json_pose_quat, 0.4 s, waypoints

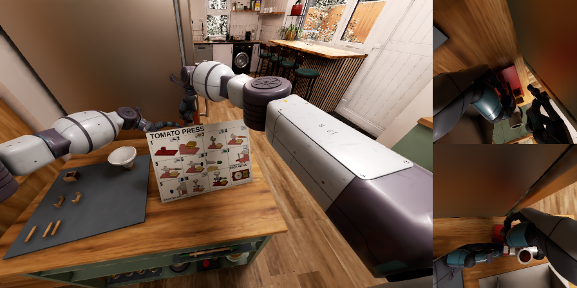R 926 60 153, -51 47 -72, 64 -36 -68, 0, tips 44 96 117, 41 136 150, 8 50 80. L 903 89 123, 9 -100 0, 5 0 100, 20, tips 21 -30 153, 23 -86 154, 9 -54 92. Base. Head -10 41. Camera 215 -13 594, 75 -13 -65, -17 -99 0
{"right": {"position": [0.926, 0.060, 0.153], "rotation": [0.352, -0.817, -0.441, 0.119], "gripper": 0.000, "thumb": [0.044, 0.096, 0.117], "index": [0.041, 0.136, 0.150], "middle": [0.008, 0.050, 0.080]}, "left": {"position": [0.903, 0.089, 0.123], "rotation": [0.707, 0.706, 0.052, 0.015], "gripper": 0.020, "thumb": [0.021, -0.030, 0.153], "index": [0.023, -0.086, 0.154], "middle": [0.009, -0.054, 0.092]}, "base": [0.000, 0.000, 0.000], "head": [-0.167, 0.714]}

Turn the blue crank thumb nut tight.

{"right": {"position": [0.920, 0.074, 0.140], "rotation": [0.415, -0.805, -0.414, 0.088], "middle": [0.007, 0.050, 0.080]}, "left": {"position": [0.902, 0.088, 0.125], "rotation": [0.675, 0.715, 0.179, -0.030], "index": [0.023, -0.086, 0.155], "middle": [0.009, -0.053, 0.092]}}
